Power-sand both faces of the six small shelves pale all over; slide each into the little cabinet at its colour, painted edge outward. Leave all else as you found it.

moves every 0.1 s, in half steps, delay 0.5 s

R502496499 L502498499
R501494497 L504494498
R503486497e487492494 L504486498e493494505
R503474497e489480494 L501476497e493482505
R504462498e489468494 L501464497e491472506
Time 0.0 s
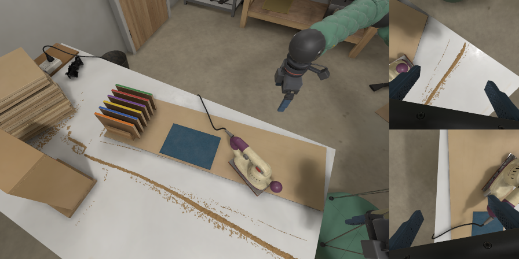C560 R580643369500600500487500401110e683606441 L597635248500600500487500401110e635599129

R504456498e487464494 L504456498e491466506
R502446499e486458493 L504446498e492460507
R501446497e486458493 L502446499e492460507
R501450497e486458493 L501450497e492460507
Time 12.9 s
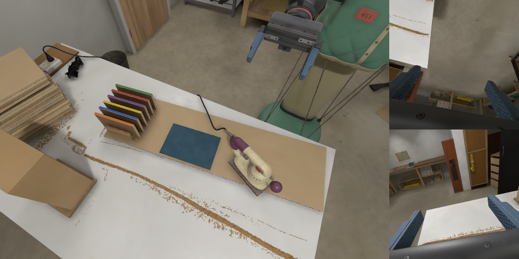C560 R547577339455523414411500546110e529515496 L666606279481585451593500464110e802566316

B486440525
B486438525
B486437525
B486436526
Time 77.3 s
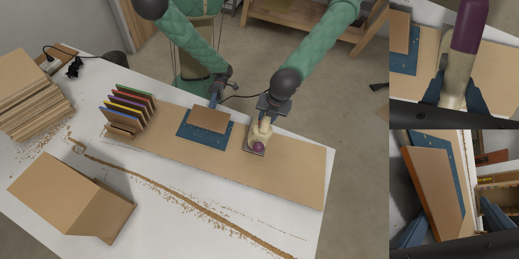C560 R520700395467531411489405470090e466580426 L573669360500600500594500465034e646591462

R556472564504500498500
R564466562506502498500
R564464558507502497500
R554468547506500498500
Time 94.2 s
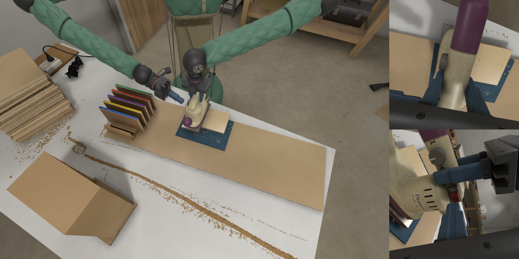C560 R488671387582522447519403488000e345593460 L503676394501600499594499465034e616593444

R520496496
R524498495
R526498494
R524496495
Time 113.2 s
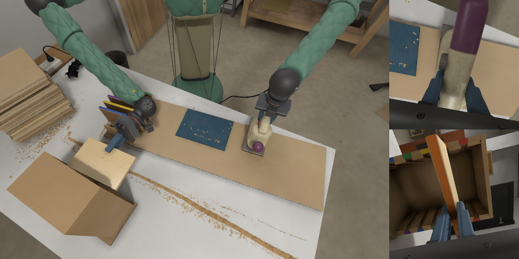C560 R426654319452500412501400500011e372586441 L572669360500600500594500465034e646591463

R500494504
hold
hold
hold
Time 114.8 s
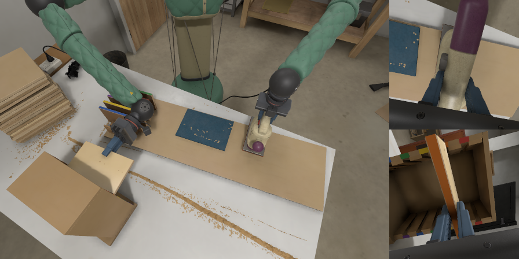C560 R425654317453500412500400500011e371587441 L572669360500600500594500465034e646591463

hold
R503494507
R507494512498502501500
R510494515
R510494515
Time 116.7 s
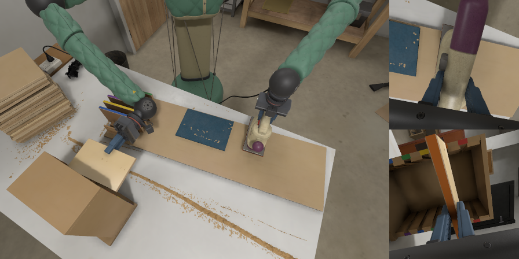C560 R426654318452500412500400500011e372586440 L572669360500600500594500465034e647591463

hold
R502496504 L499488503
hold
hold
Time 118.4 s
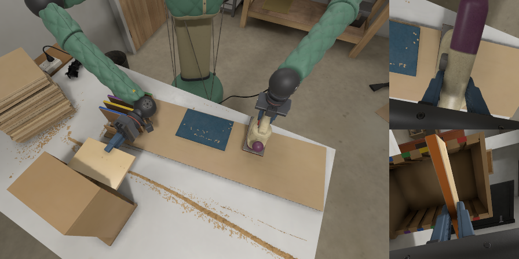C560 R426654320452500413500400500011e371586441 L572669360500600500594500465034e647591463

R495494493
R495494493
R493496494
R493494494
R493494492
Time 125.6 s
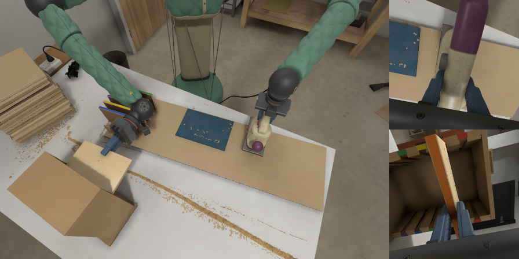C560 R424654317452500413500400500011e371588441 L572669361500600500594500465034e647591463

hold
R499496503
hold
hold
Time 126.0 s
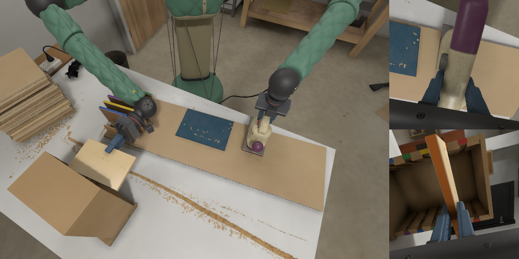C560 R427654319452500412500400500011e371588441 L572669360500600500594500465034e647591463

R500494504500502500500
R499494507500504500500
R497494510500506500500
R497494510498508501500
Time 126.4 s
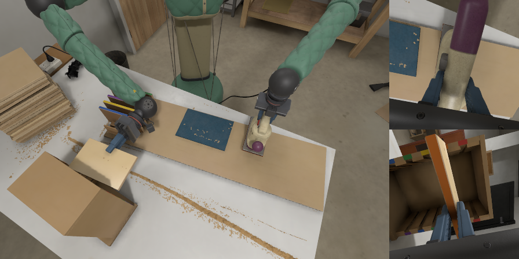C560 R427654319452500412500400500011e371588441 L572669360500600500594500465034e647591463

R497494510498510501500
R497496510500508500500
hold
R500494504498502501500
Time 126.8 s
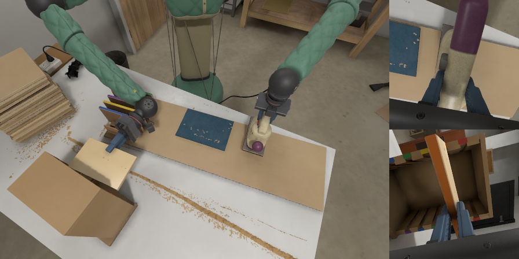C560 R427654320450501413500400499011e371588441 L572669361500600500594500465034e647591463

hold
hold
hold
R498496501
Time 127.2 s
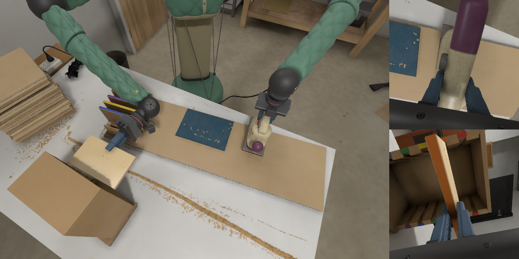C560 R427654321446501416500400499011e373588440 L572669360500600500594500465034e647591463

R495496498
R494496496
R493496494498498501500
R492496497
R490496497
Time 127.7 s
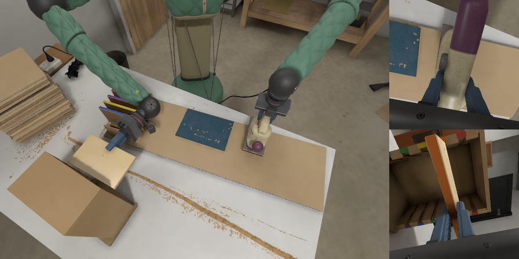C560 R427654321445500416500400500011e373588440 L572669360500600500594500465034e647591463

R490494497
R493494494500502500500
R495494493500506500500
R497496493
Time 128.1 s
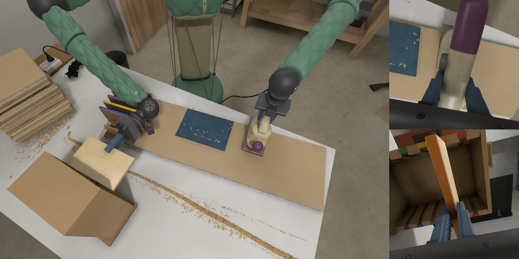C560 R425654320446500416500400500011e373589440 L572669360500600500594500465034e647591463

R497496493498506501500
R498496494
R498494496500504500500
hold
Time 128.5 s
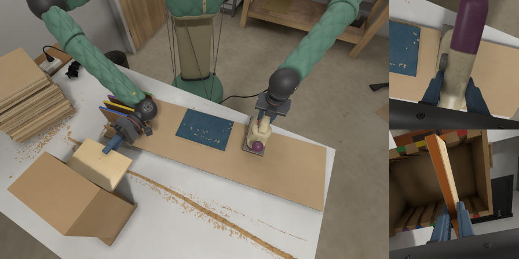C560 R424654318445500417500400500011e373589440 L572669361500600500594500465034e647591463

hold
hold
R493496492498502501500
R485494480
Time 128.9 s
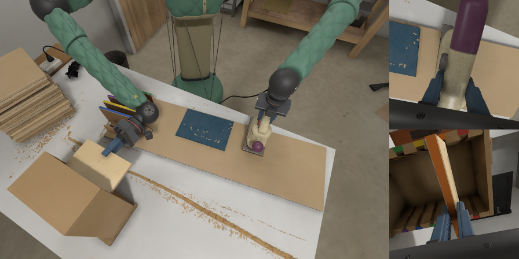C560 R424654316442500418500400500011e375590438 L572669360500600500594500465034e647591463

R480494467
R477494460498502501500
R472494453
R469494450
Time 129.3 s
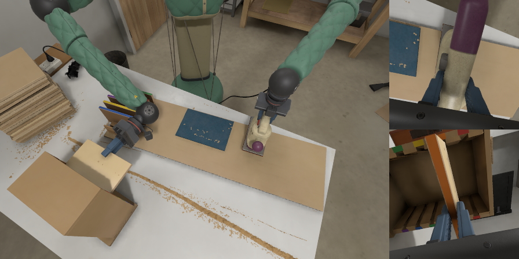C560 R424654315442500419500400500011e376590438 L572669361500600500594500465034e647591463

R466494449e539526480
R470494452e545524478
R475494460
R479494470
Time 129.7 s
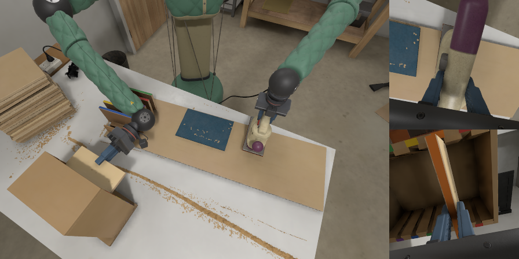C560 R419654306441500419500400500011e378592437 L572669360500600500594500465034e647591463

R483494479
R491494489
R494494496
R498494501500500500510
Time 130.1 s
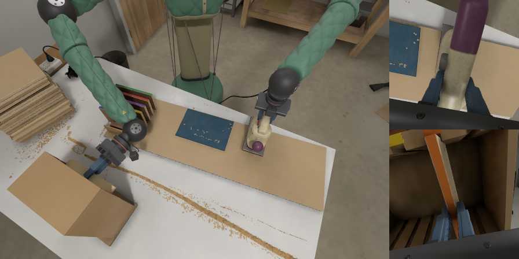C560 R413654296441500419500400500011e382593435 L572669361500600500594500465034e647591463

R496494502498500501507
L499488503
hold
R501498502500500500507
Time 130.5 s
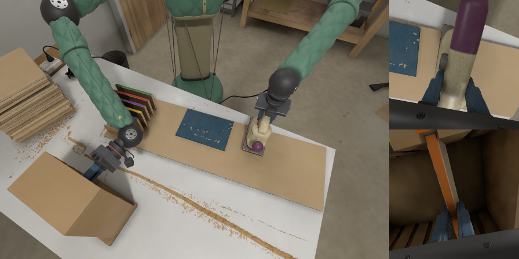C560 R411654292441500419500400500011e383594434 L572669361500600500594500465034e647591463

hold
hold
hold
hold
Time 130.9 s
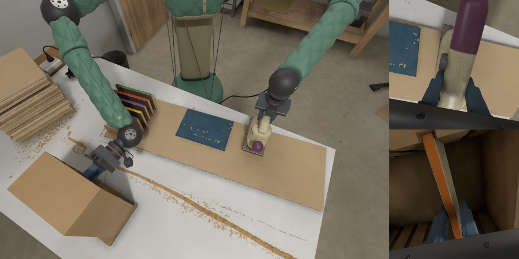C560 R411654292441499419500400501018e383594434 L572669361500600500594500465034e647591463

hold
R507496517
R519494531
R532490547500500496500
R538484562499498487503
R539472575499494461500
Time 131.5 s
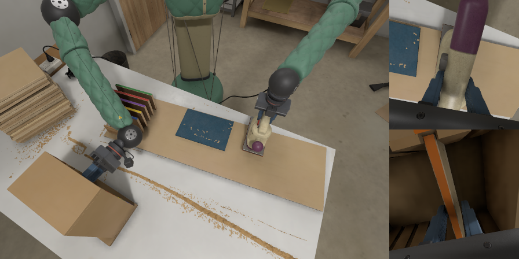C560 R411654292441499419500400501025e383594434 L572669361500600500594500465034e647591463

R533464586498494436512
R508472589495512418500e434506540
R487492590496530411522e448526532
R478504589498540406500e449534534
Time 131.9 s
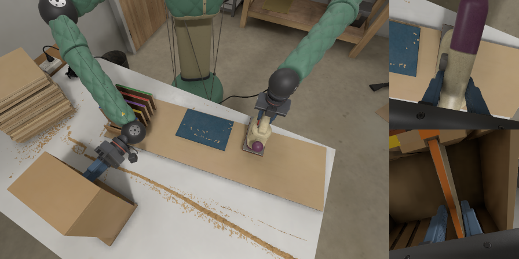C560 R416653299442501419498400501025e379592436 L572669360500600500594500465034e647591463

R476510590498544406522
R477510593498546404500
R479506593498548404508
R480504590500550409500e444538553
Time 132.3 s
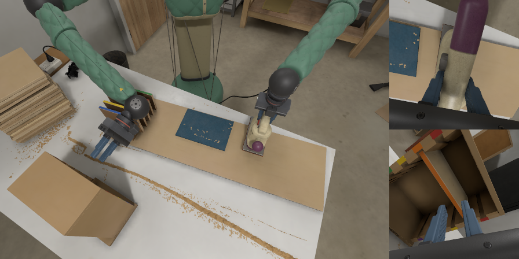C560 R421648316445526420452412504026e363591446 L572669361500600500594500465034e647591463

R479502593501554411504e443528557
R480502588503562423500
R476502585509574436500
R476500585517584446500
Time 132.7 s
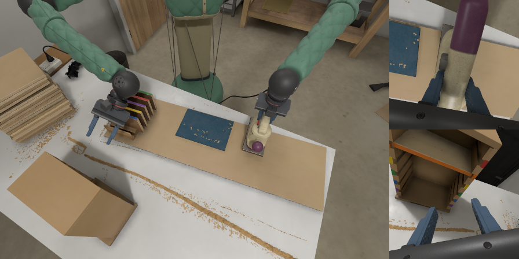C560 R416650335453561436412462528065e347598458 L572669360500600500594500465034e647591463

R473500589524592453500
R474500586526592457500e492512512 L502488504
R475498583527592459500e488510518
R481496575524582464500e485508521
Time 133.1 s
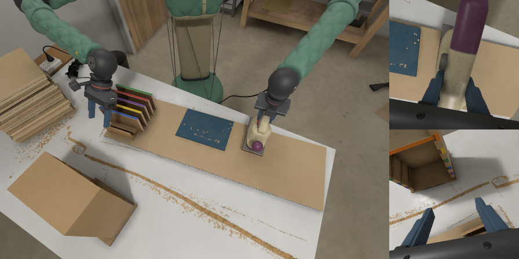C560 R412651354474584452424513564070e335602471 L572669361500600500594500465034e646592463

R483496565521572468500
R490496545515550479500
R494496528510530487500
R501496513504514494500
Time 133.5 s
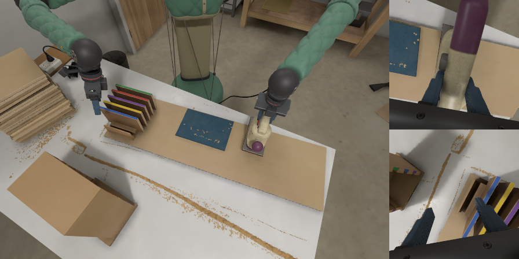C560 R406652371483597481485517597070e330604478 L572669360500600500594500465034e646591462

hold
R502496504
hold
hold
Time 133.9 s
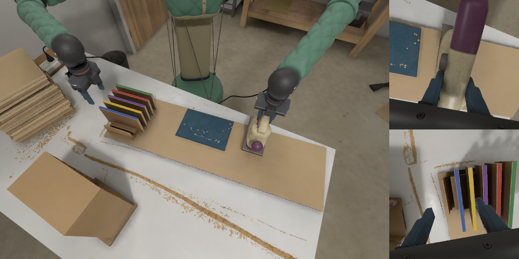C560 R403652383498600499531502595070e326605484 L572669361500600500594500465034e646591463

hold
R509508501500500500493
R518524497500500500475
R531548492
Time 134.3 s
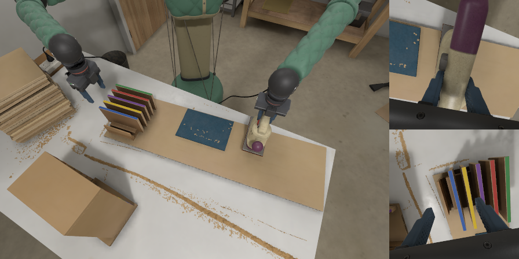C560 R403652383500600500535500594070e325605485 L572669361500600500594500465034e646591462

R542566487500498500460
R546574486500498500480
R540574488500500500495e533528459
R530566494
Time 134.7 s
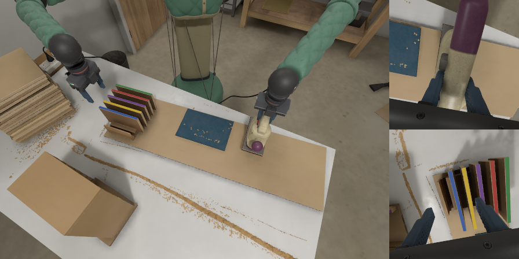C560 R403653383500600500535500594070e326606484 L572669361500600500594500465034e646591462

R516554498
R507546501
R503540503
R501528502
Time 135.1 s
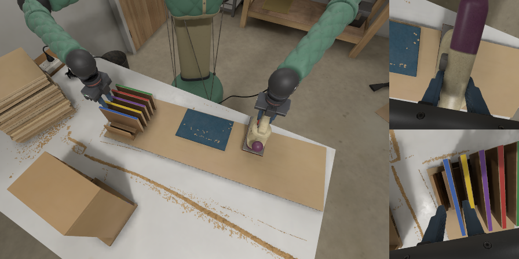C560 R411668380500600500534500594025e331612478 L572669360500600500594500465034e646591462

R501514502498500501497
hold
hold
hold
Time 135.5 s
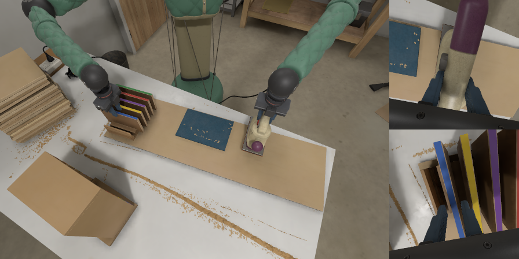C560 R414679379500600500534500594025e332615476 L572669361500600500594500465034e646591462

R501496502500500500478
hold
hold
hold
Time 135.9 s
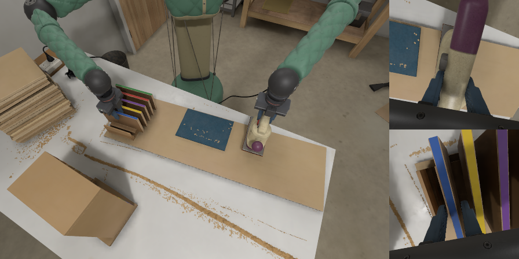C560 R414684379500600500534500594022e333617476 L572669361500600500594500465034e646591463

hold
hold
R502478504
R502454504
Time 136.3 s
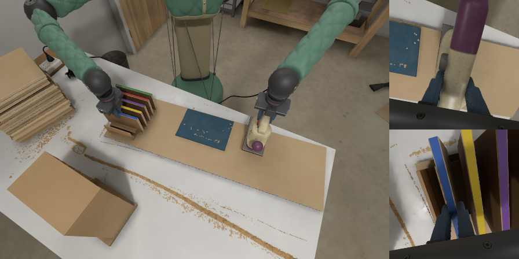C560 R414684379500600500534500594011e333617476 L572669361500600500594500465034e646591463

R502426504
R503406503
R503394501496500502500e508468484
R504392500490500502500e506464487
R520398503479500506500
R541412505468500513500
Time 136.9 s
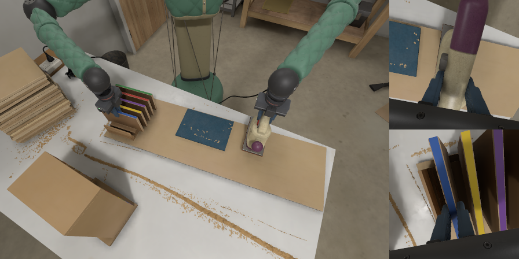C560 R414678379500600500534500594011e332614477 L572669360500600500594500465034e646591463

R579436509457500517500
R609466514451500518500
R624490519451500518500
R624502519455500516500e562518430
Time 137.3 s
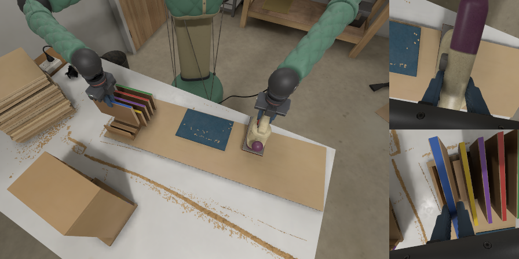C560 R415657379498600495534506594011e331607477 L572669361500600500594500465034e647591463

R622512520460498514500e576518422
R624518523462498513500e587524417
R620522525464500512500
R622524524464500512500
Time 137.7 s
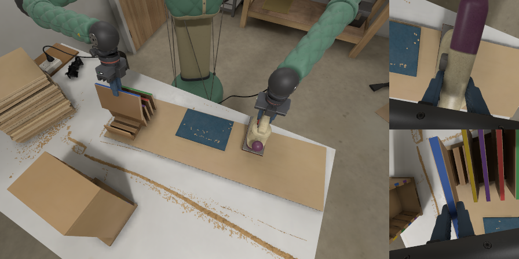C560 R433647380486592463532539586011e337606469 L572669361500600500594500465034e646592463

R622530524464500512500
R616534524468500511500e620538428
R607548524472500511500e617540437
R598560523476500510500e615548449
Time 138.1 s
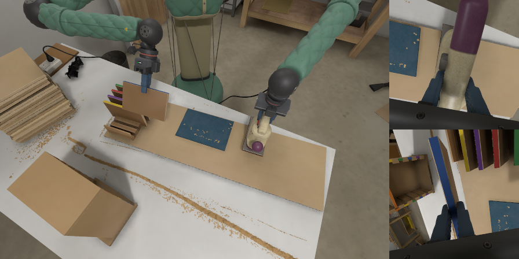C560 R458650384477575438526566571011e353610454 L572669361500600500594500465034e646591462

R591576522480500508500e607558461
R588586520481498506500e609566471
R581588519483500505500e604566480
R580590522485500506500e608564484
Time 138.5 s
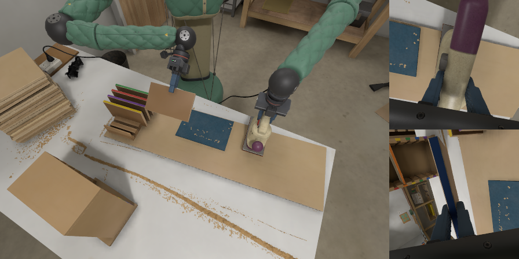C560 R484658388471556422520583552011e378618439 L572669361500600500594500465034e646591462

R575582519485500506500e599558490
R562572516486498503500e585552498
R541562511e557544503
R518546508496500502500
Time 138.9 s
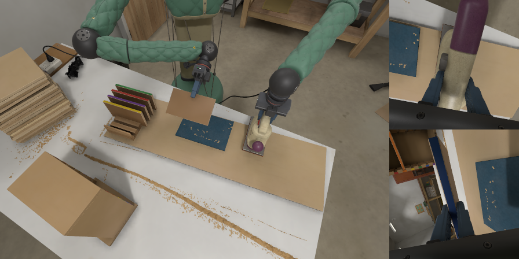C560 R504675392468542415514591539011e400631432 L572669361500600500594500465034e646591463

R504530505498500501500
R499516503498500501520
R498506501
R497500499500500500540
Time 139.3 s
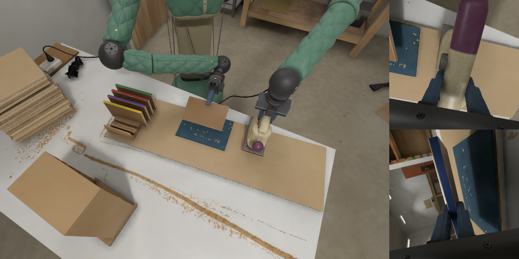C560 R519693395467532411511595530011e417641431 L573669361500600500594500465034e646591462

R497496497500500500540
R497496497500500500540
R497496499499500498529
R496496502499500498509
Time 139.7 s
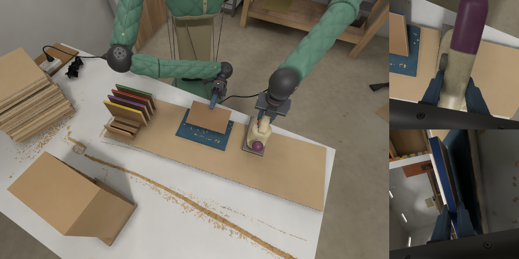C560 R520700396467531411510595529011e419644432 L572669361500600500594500465034e646591462

R502494514
R507494527
R508492531
R505490528e513500499
